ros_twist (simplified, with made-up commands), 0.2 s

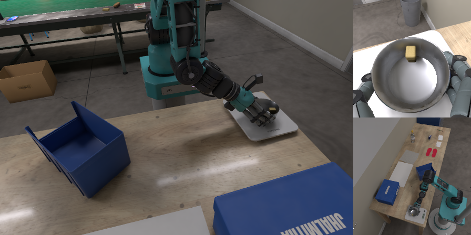R 409 244 907, 20 79 -58, 97 -24 0, 79, tips 0 -49 121, 19 45 123, 0 45 123, -19 42 123. Camera 869 -121 1360, -74 13 -66, 22 97 -5

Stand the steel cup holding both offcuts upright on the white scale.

twist: {linear: {x: 0.000, y: 0.000, z: 0.000}, angular: {x: 0.00, y: 0.00, z: 0.00}}
gripper: {position: 0.064}
thumb: {thumb_x: 0.000, thumb_y: -0.041, thumb_z: 0.001}
index: {index_x: 0.000, index_y: 0.028, index_z: 0.001}
middle: {middle_x: 0.000, middle_y: 0.028, middle_z: 0.000}
ring: {ring_x: 0.000, ring_y: 0.022, ring_z: 0.001}
